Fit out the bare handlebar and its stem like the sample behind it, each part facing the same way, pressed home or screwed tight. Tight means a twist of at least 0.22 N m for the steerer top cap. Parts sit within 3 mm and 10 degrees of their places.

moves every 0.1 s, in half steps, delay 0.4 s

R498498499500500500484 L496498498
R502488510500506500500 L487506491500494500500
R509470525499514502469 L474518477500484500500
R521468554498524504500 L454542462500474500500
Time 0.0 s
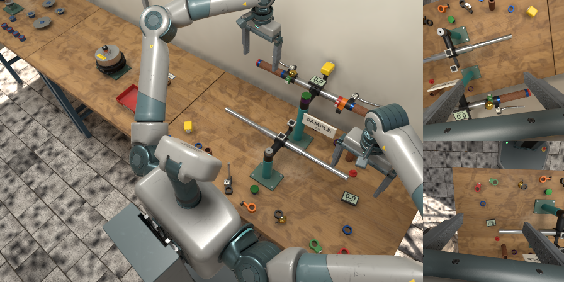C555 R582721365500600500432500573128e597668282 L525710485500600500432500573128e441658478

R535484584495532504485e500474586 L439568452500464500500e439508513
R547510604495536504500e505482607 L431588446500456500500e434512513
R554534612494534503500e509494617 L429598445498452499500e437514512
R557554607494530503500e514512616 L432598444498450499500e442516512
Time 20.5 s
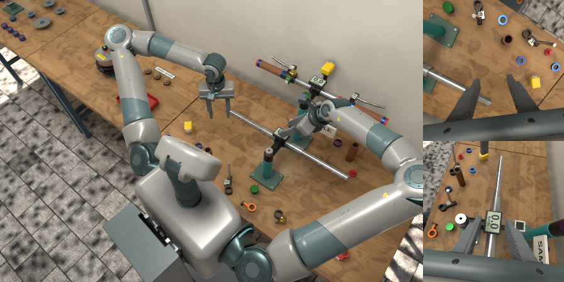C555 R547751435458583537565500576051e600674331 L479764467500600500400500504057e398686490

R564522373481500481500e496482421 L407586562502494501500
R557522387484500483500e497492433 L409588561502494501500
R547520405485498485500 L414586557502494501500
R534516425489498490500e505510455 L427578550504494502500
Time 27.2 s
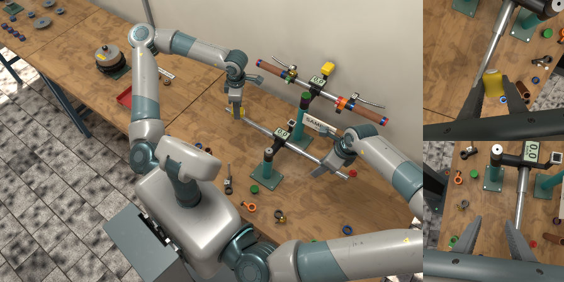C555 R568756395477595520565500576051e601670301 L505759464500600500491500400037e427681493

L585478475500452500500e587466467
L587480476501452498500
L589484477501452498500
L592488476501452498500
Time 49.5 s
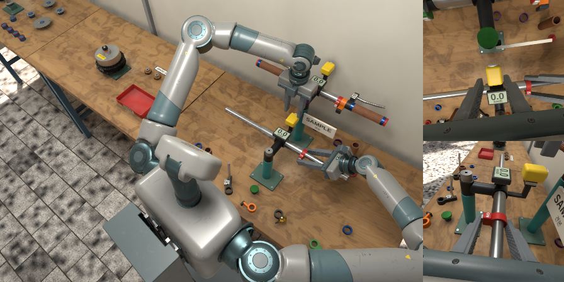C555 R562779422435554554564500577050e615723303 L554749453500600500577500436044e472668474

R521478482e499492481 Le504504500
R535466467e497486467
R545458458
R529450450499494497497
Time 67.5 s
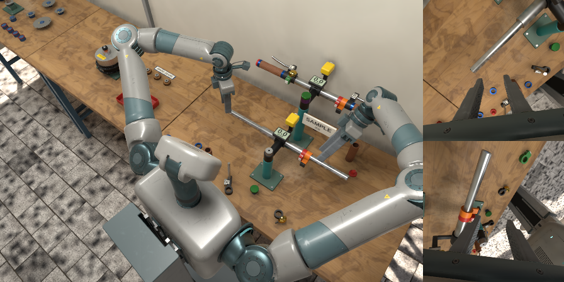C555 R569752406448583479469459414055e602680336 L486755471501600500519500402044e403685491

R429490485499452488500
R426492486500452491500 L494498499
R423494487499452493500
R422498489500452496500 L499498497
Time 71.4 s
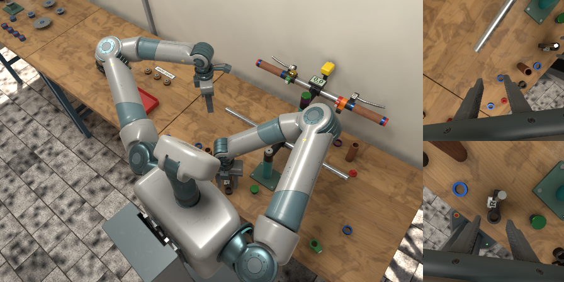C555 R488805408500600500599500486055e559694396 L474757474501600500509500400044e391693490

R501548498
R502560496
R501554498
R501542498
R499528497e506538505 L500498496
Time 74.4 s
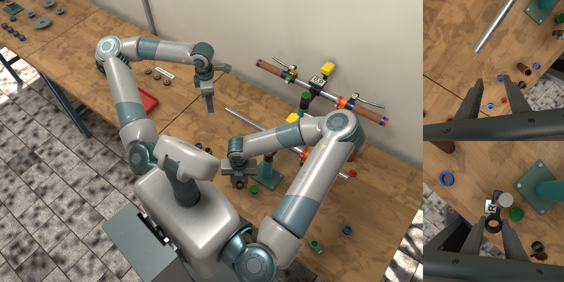C555 R505797402500600501600500496034e579688378 L475757474501600500509500400044e391693490

R633500452500480500500e575510361
R633506452501480498500e566516361
R633516452501480498500e554522366
R631524453499482497500
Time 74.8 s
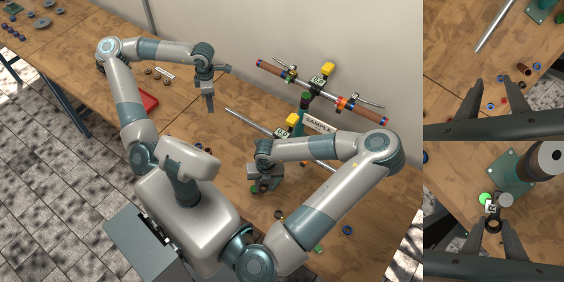C555 R528794394500600500600500508034e596687356 L475757474501600500509500400044e391693490

R626534453499482497500
R617542457501484498500
R597552465501486498500
R574556471501488498500
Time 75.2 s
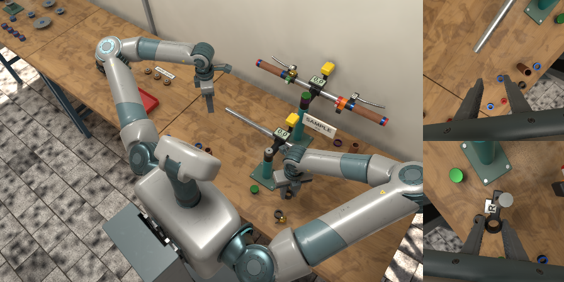C555 R551795387500600500598500519034e607690332 L475757474501600500509500400044e391693490

R546552481e517560464
R523542490501494498500e513554480
R509526496
hold
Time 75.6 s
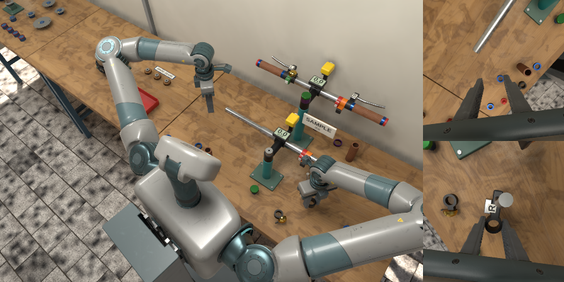C555 R570803380500600500596500528034e612698316 L475757474501600500509500400044e391693490

R499502497500500500500
hold
hold
hold
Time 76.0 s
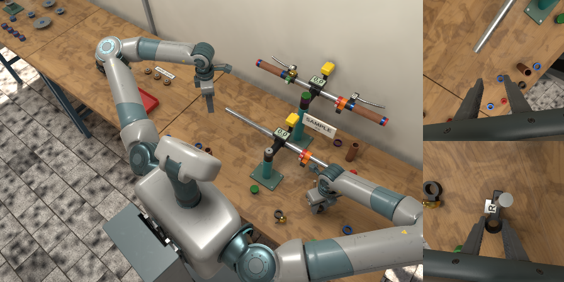C555 R575810379501600500595499532034e613705313 L475757474501600500509500400044e391693490

R500514500
R500530500
R498536499
R498530499
R498522499
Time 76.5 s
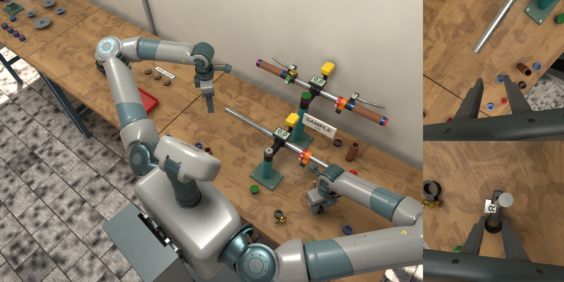C555 R575810379501600500595499532034e614706313 L475757474501600500509500400044e391693490

R498516499
R498510499
hold
hold
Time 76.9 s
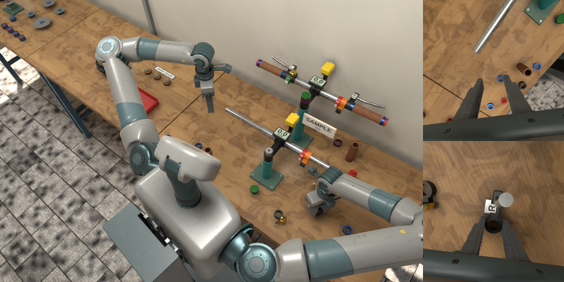C555 R575816379501600500595499532034e614710315 L475757474501600500509500400044e391693490

R499500497500500500521
hold
hold
R501500498
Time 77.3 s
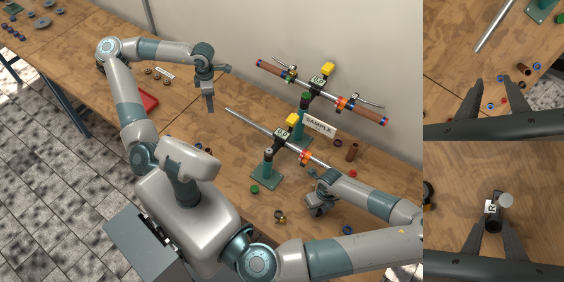C555 R574818379500600500595500532034e614710315 L475757474501600500509500400044e391693490

R501494498
R501474498
R498450499e497466489
R498434499e495454488
R496432498504498502500
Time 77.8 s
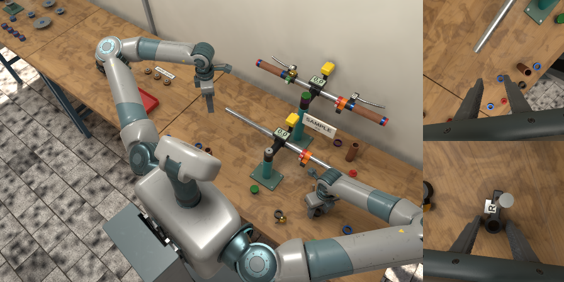C555 R575818379500600500595500532055e614711315 L475757474501600500509500400044e391693490

R499446497511496506500
R500466496519494510500
R501482494530490516500
R504490493537488519500
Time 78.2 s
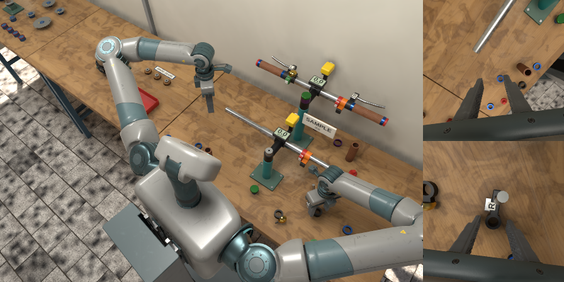C555 R575810379500600500595500532055e613704313 L475757474501600500509500400044e391693490

R504494493542486520500
R503494490542486520500
R502496492543486518500
R502498492541488517500
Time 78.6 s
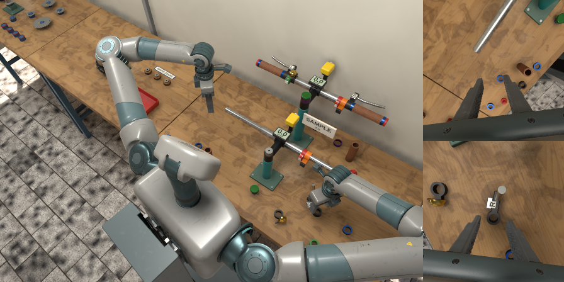C555 R575804379494599512593502536055e614707297 L475757474501600500509500400044e391693490

R503500495536490514500
R502500496530492511500
R500500500525494508500
R499500502517496507500
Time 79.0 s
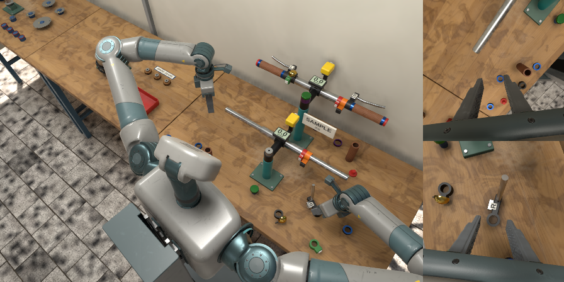C555 R575804378480592535590503544055e610715275 L475757474501600500509500400044e391693490

R499500502510498503500
hold
hold
hold
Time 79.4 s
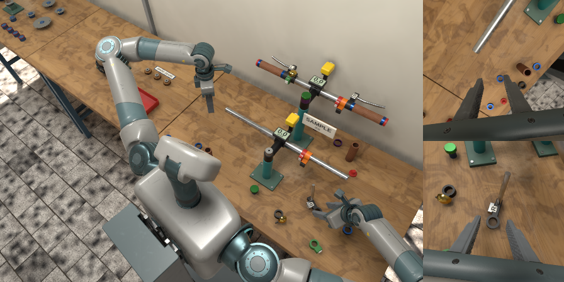C555 R576804377472583549587501549055e607720265 L475757474501600500509500400044e391693490

hold
hold
R495498497e502492505
R494498499
R496498500
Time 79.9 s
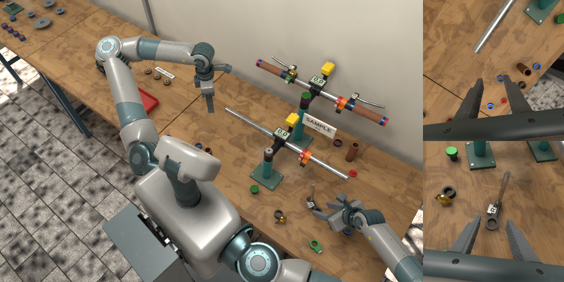C555 R576804378471581551587500549055e607721264 L475757474501600500509500400044e391693490

hold
hold
R495522504502500501500
R492544511502502501500
R490556515
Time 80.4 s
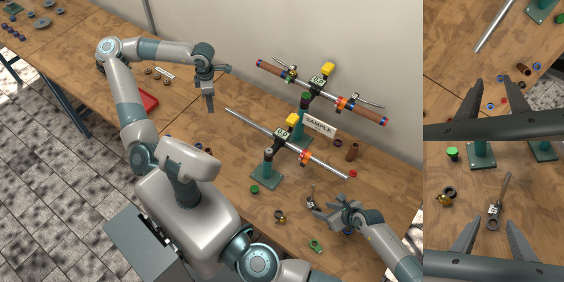C555 R575804378471581551587500549055e607720264 L475757474501600500509500400044e391693490

R490550515500502500500
R493538510500502500500
R493526505
R495516502
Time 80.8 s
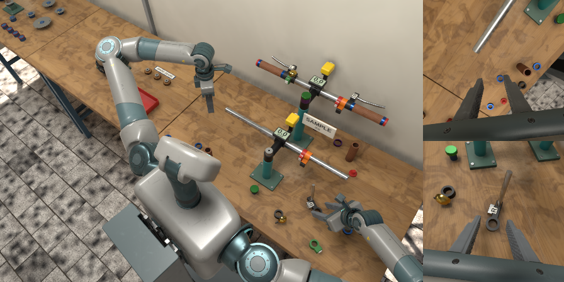C555 R575809379471581552587500549055e608722268 L475757474501600500509500400044e391693490

hold
hold
R498498499500500500460
R498498499500500500460
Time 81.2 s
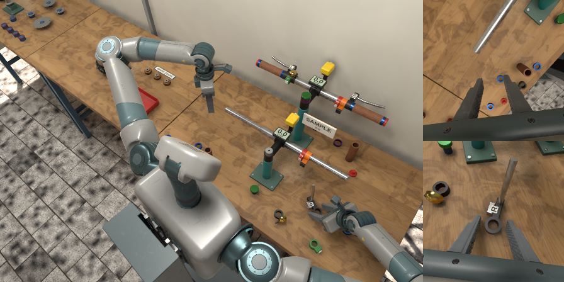C555 R573815381471581552588500548055e609725271 L475757474501600500509500400044e391693490

R498498499500500500463
hold
hold
hold
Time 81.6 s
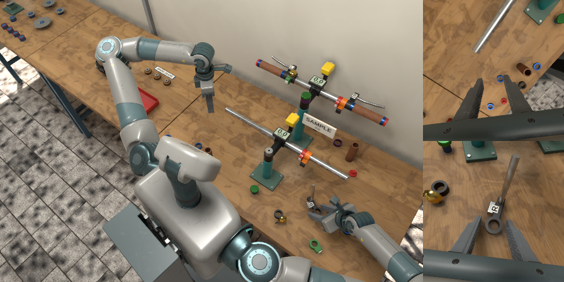C555 R573816381471581552588500548033e610725271 L475757474501600500509500400044e391693490

R498476499
R499456497e497478492 Le504500502
R499444497502500505500
R500444496504502513500
R502444492508504527500
R506440488511506535500
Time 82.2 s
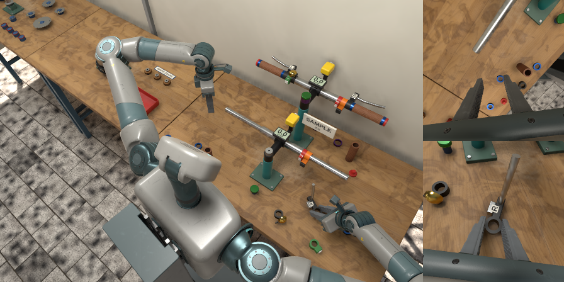C555 R573813381471581552588500548033e609724270 L475757474501600500509500400044e391693490

R510436485512506542500
R512434486513508545500
R512432486514508546500
R512432486513510545500
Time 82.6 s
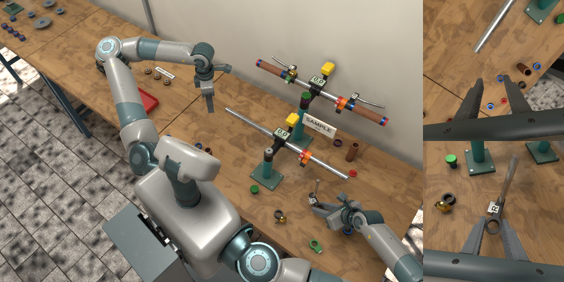C555 R574804380463575555588510546033e607723264 L475757474501600500509500400044e391693490

R515432485512510547500
R516432486510510546500
R521432486509512548500
R524432485507512547500
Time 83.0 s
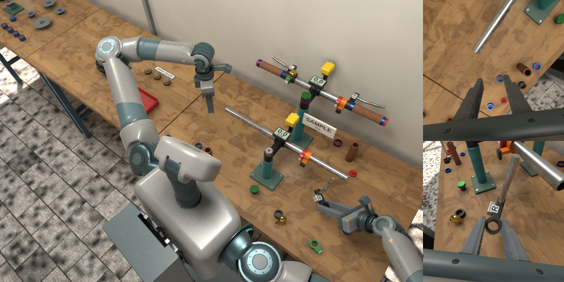C555 R576793377448559561585530544033e603726256 L475757474501600500509500400044e391693490

R525434486505514546500
R527434487504514545500
R532434487502516544500
R536434487502516544500
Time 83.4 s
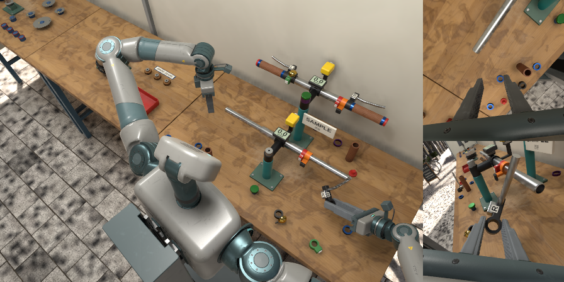C555 R580782375438540568577550540033e600728251 L475757474501600500509500400044e391693490

R542436488500518543500
R548442491497518544500
R556450497497520544500e498494495
R560462506497522541500
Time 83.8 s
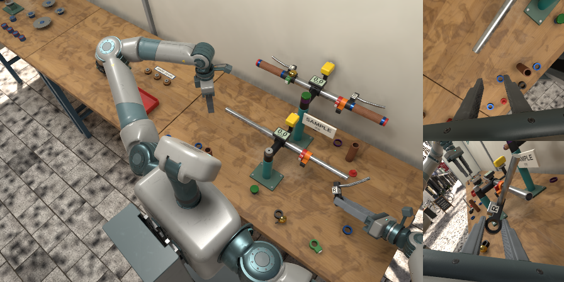C555 R586771373436523574564569534033e598728248 L475757474501600500509500400044e391693490

R561484518497524541500
R559506529496526538500
R549528539496528538500
R541542546497530537500
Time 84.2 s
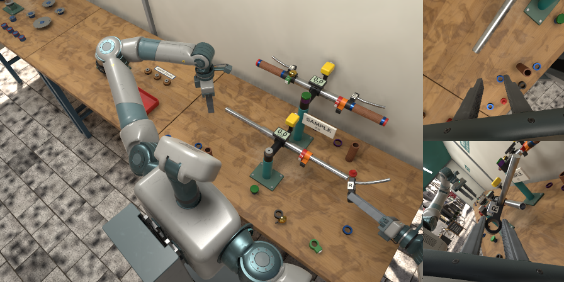C555 R595762372441508581548584526033e597728246 L475757474501600500509500400044e391693490

R525550551498530535500
R515552553500530534500
R501546550501526528500
R492538545501522523500
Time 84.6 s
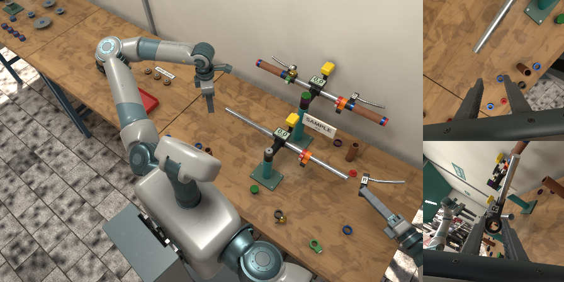C555 R604765379454498589530594518033e599731250 L475757474501600500509500400044e391693490

R486524536502518517500
R484512526502514513500
R488504514
R493500505
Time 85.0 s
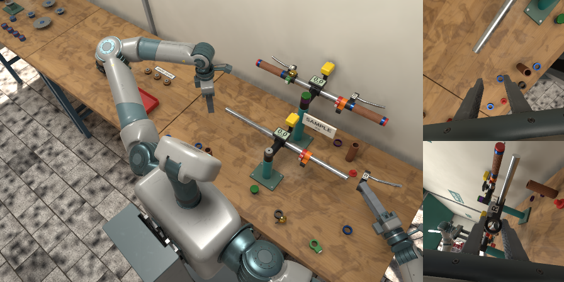C555 R606774387470491595516598514033e601737254 L475757474501600500509500400044e391693490

hold
hold
hold
R489498508
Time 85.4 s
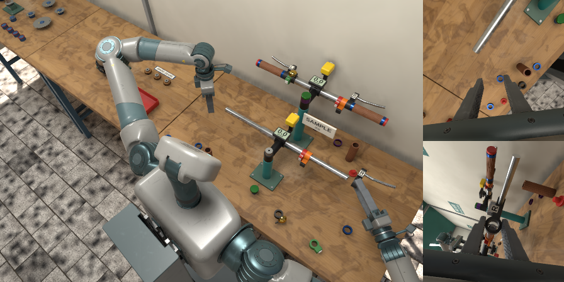C555 R604775391476488596511598514033e601740255 L475757474501600500509500400044e391693490

R479498514
R475498518e507502513
R478498516
R482498513
R485498510
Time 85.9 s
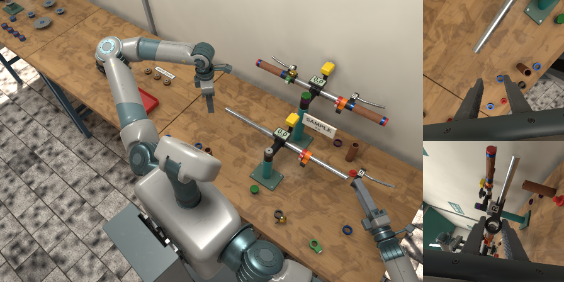C555 R603776392476489596511598514033e601740256 L475757474501600500509500400044e391693490

R485496510
R484498510
hold
hold
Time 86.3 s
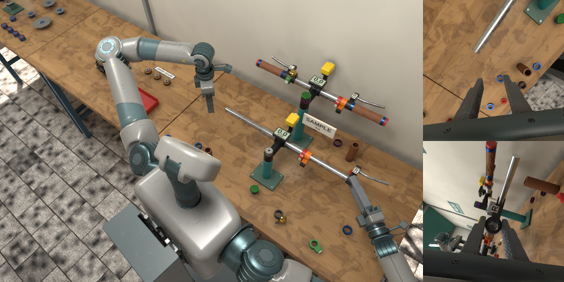C555 R600776394476488596511598515033e602741257 L475757474501600500509500400044e391693490

hold
hold
R477500517
R455500538
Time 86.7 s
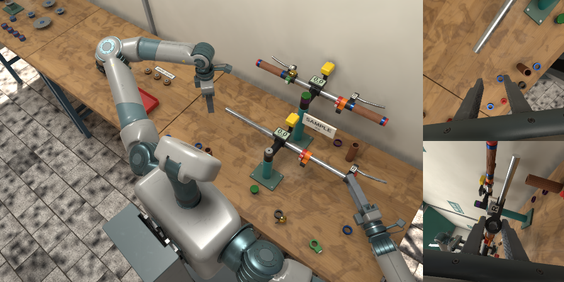C555 R598775396476488596511598515033e602741258 L475757474501600500509500400044e391693490

R436500554
R428500560498500499500e513530540
R422498563
R422500563
R423498561
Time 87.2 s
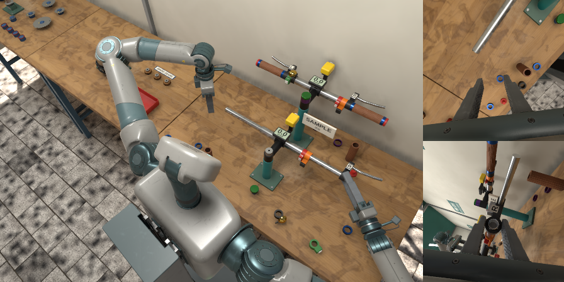C555 R593775401476488596511598515033e603744261 L475757474501600500509500400044e391693490

R430498556
R442498546e501546541
R454498537
R463498528
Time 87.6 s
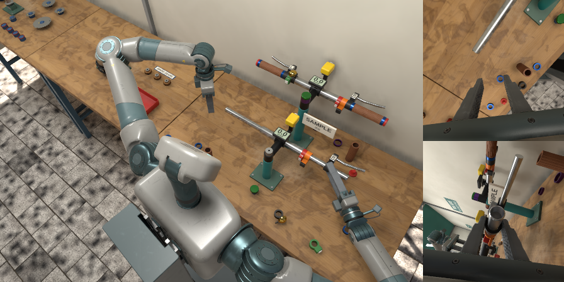C555 R580775412476489596511598514033e605751268 L475757474500600500509500400044e391693491

R467498524
R471498521
R465498524
R465498524 L494500503500500500500
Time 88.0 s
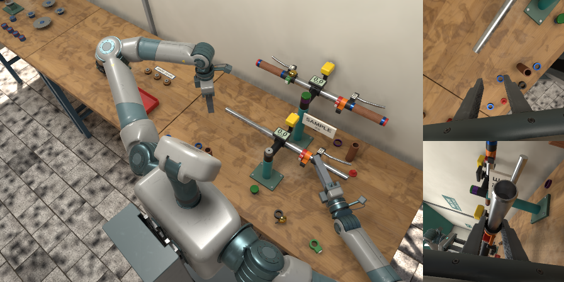C555 R571775419476489596511598514032e604759274 L475757474501600500509500400044e391693490

R465498524
hold
hold
hold
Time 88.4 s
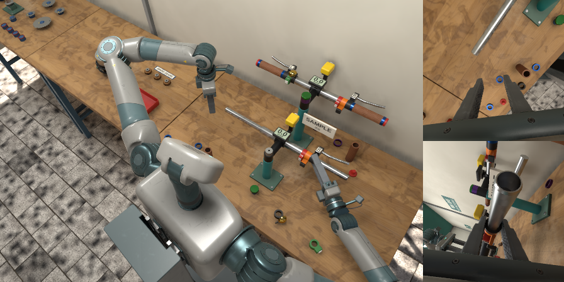C555 R571775419478489597512598514032e603762274 L476756473500600501508501400044e391693490

hold
R477500513
R489500503
R497500496
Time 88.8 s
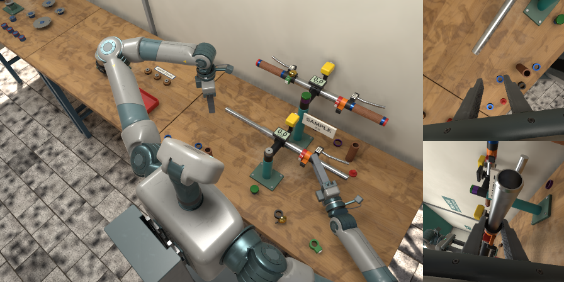C555 R571775419479488597512598514032e603763274 L476756473500600501509501400044e391693490

R501500494
R503500495
hold
hold
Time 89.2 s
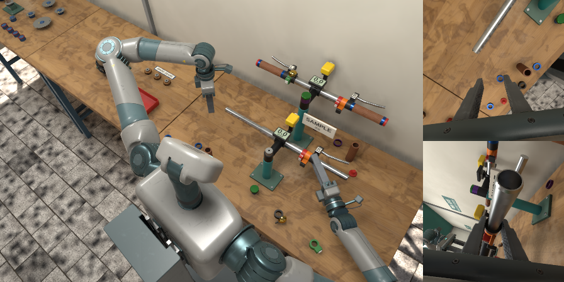C555 R571775419478488597512598515032e603761274 L474757474500600500509500400044e390693490

hold
hold
hold
R504500493498498504510
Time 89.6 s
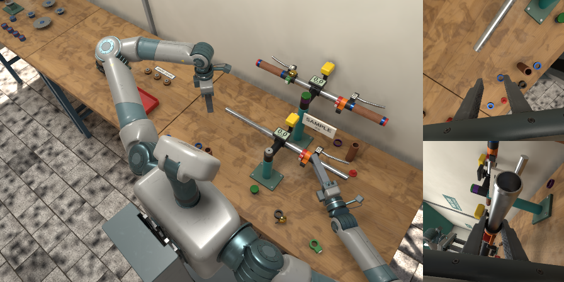C555 R571775419477488597513598515032e604760274 L474757474500600500509500400044e391693490

hold
hold
R500498496
R501500485
